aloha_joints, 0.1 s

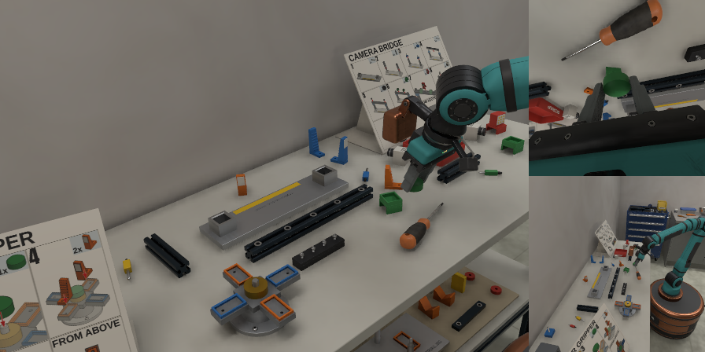R joints -35 -21 126 -15 57 40, 452 216 111, 39 0 -92, -3 100 -1, 39. Camera -116 944 620, 75 -47 -47, -57 -81 -9
[-0.616, -0.365, 2.190, -0.269, 0.998, 0.690, 0.35]

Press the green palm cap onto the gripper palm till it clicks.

[-0.755, -0.276, 2.119, -0.228, 0.963, 0.603, 0.00]
